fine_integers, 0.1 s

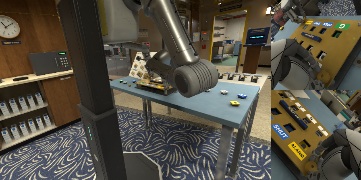R 341 -123 913, 0 0 -100, 96 29 0, 14, tips 16 33 134, 27 67 136, 7 61 134, -11 47 60. L 507 168 915, 2 0 -100, 42 91 1, 10, tips 16 -35 134, 24 -66 134, 6 -57 130, -11 -46 60. Base. Camera -352 -622 1196, 61 72 -33, 74 -66 -9
34106,-12253,91291,18650,25228,-17,1443,1570,3320,13411,2728,6660,13562,670,6106,13422,-1078,4686,6036,50680,16831,91473,6735,30482,26,1037,1605,-3504,13359,2377,-6576,13383,635,-5747,13020,-1084,-4641,6000,0,0,0

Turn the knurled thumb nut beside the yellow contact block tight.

34069,-11901,91314,19712,24448,74,0,1773,6137,12405,2318,5133,13058,605,5626,13198,-1077,4694,6039,50291,16537,91575,7906,30276,-10,37,1705,-6104,12259,2295,-5477,12981,636,-5739,13022,-1082,-4645,5992,3,-4,5
